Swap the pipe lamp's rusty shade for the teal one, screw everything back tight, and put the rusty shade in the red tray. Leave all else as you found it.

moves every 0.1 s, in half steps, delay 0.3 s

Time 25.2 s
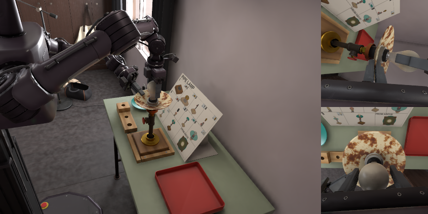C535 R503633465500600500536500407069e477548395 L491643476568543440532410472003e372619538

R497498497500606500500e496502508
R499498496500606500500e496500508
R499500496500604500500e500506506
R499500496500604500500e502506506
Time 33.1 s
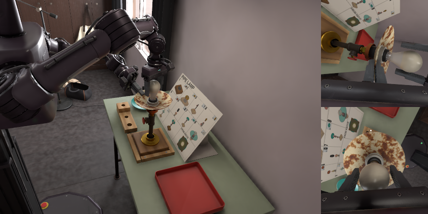C535 R503632466500600500425500434069e476547396 L491643476568543440532410472003e372619538

R499498496500606500500e500504506
R499498496500606500500e497504505
R499498496500606500481e500506506
R497500497500604500500e502506506
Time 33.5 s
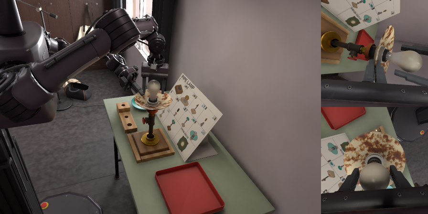C535 R503632466500600500400500509069e476547396 L491643476568543440532410472003e372619538

R497500497500596500500
R497498497500560500500
R499498496500520500500
hold
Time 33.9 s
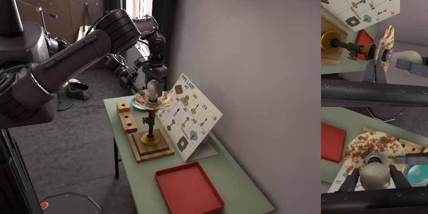C535 R503632466500600500438500579066e476547396 L491643476568543440532410472003e372619538

hold
hold
hold
R499498496500456500500 L499498498499500498523
R499498496500414500500e484480508
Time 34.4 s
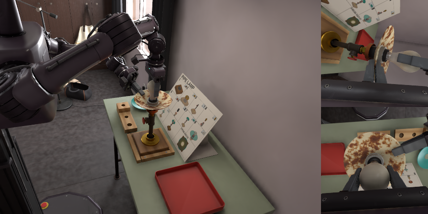C535 R503632466500600500462500592056e477549396 L491643476568543440532410472003e372619538

R499498496502400499500
R499498496502400499500
R499498496500400500500e478478509
R499498496500398500500
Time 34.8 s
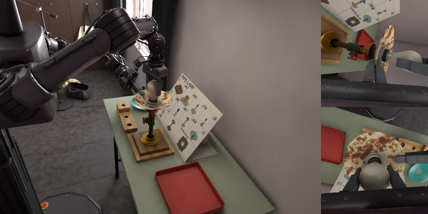C535 R503632466500600500421500561056e475545396 L491643476568543440532410472003e372619538

R499498496500398500500 L497498497
R499498496500400500500 L496496499
R499498496500400500500 L484490509
R497498497500400500500e494496506 L471482520
